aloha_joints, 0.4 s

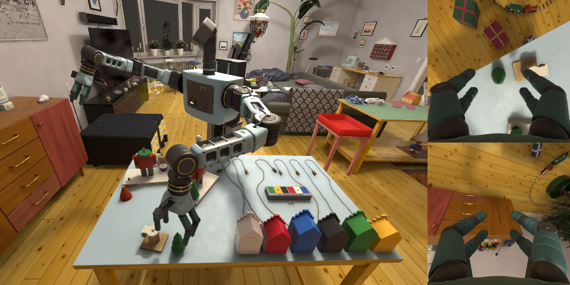R joints 112 69 -93 97 81 -86 -32, 554 -387 303, 45 -12 -88, 47 87 12, 40, tips 18 -28 131, 19 28 131, -19 27 131, -19 -27 131. L joints 85 56 -88 75 -99 78 -54, 587 391 114, 19 5 -98, 28 -96 0, 77, tips 18 47 131, 19 -46 131, -19 -46 131, -19 46 131. Torso joints 633. Base. Camera 790 694 607, -66 -57 -49, -67 74 5
[1.487, 0.983, -1.538, 1.304, -1.720, 1.354, -0.946, 0.69, 0.018, 0.047, 0.131, 0.019, -0.046, 0.131, -0.019, -0.046, 0.131, -0.019, 0.046, 0.131, 1.962, 1.202, -1.622, 1.701, 1.421, -1.504, -0.562, 0.35, 0.018, -0.028, 0.131, 0.019, 0.028, 0.131, -0.019, 0.027, 0.131, -0.019, -0.027, 0.131, 0.633, 0.000, 0.000, 0.000]

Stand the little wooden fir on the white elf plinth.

[1.464, 0.976, -1.544, 1.287, -1.733, 1.325, -0.939, 0.70, 0.018, 0.047, 0.131, 0.019, -0.046, 0.131, -0.019, -0.046, 0.131, -0.019, 0.047, 0.131, 1.962, 1.202, -1.622, 1.701, 1.421, -1.505, -0.562, 0.35, 0.018, -0.028, 0.131, 0.019, 0.028, 0.131, -0.019, 0.028, 0.131, -0.019, -0.027, 0.131, 0.633, 0.000, 0.000, 0.000]
